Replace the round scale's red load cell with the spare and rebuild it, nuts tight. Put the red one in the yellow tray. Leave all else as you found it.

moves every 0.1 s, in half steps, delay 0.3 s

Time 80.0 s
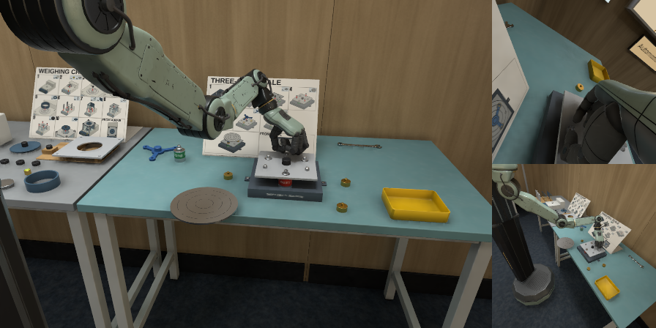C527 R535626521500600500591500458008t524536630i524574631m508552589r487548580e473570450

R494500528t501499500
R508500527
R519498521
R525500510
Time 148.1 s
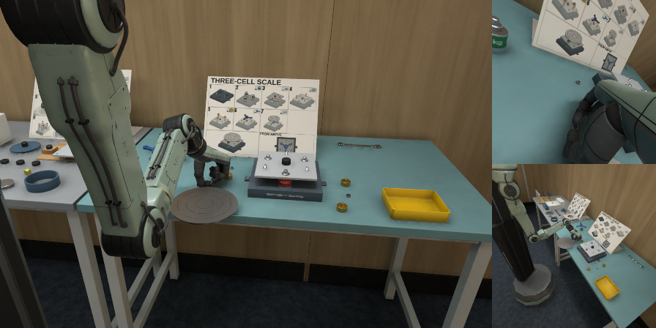C527 R472644500500600500568500574003t522540629i524570630m508553578r487550569e445609392

Ri500501500m500500507r500499506
Rm500499505
Rr500500502
hold
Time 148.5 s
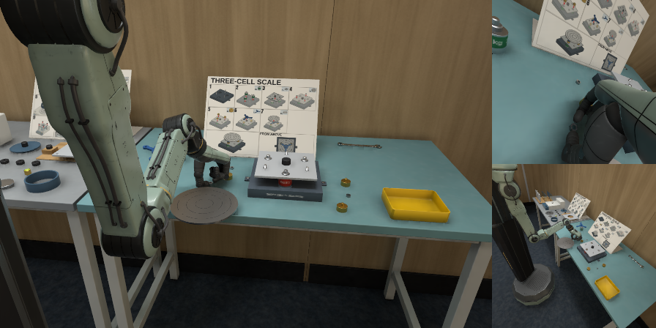C527 R472644500500600500568500574009t522536629i524575630m508553579r487550570e445609392

hold
R500492500
R500482500
R500470500m500500502r500500502
R500458500m500500503
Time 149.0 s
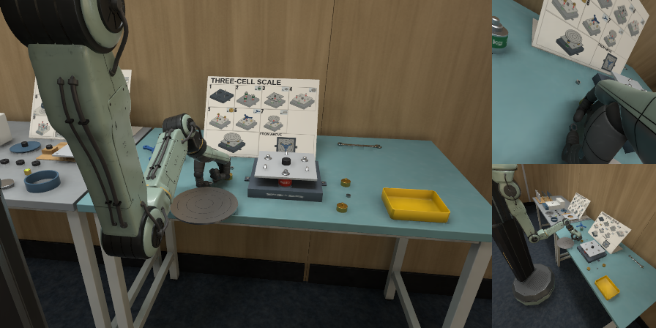C527 R472644500500600500568500574009t522536629i524576630m508552585r487549576e445609392

R500444500r500500503
R500442500m500500502
R500462500m500500502
hold
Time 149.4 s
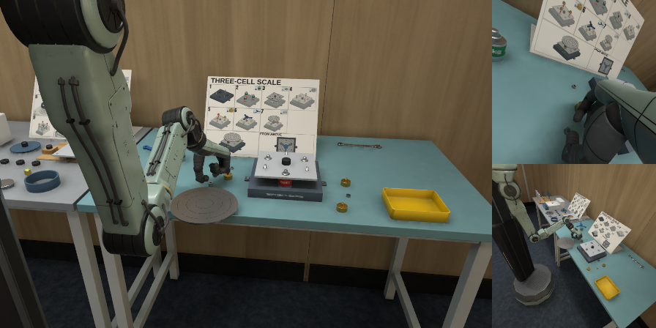C527 R472637500500600500568500574009t522536629i524576630m508552587r487549578e446608394

hold
hold
hold
Rt501497505i500504505m500501505
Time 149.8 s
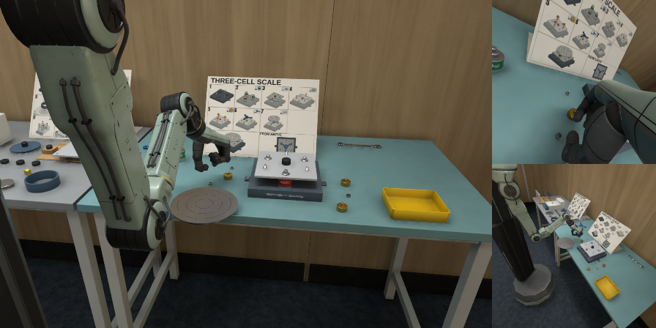C527 R472629500500600500568500574009t522536629i524576630m508552589r487549579e446608397

Rt501485515i497520517m499506525
Rt500466520i503537520m497532551
Rt500459514i506541512m499560553
Rt499471506i508525503m501561534
Rt497484499i505509499
Rt497492498i503504499m502521500
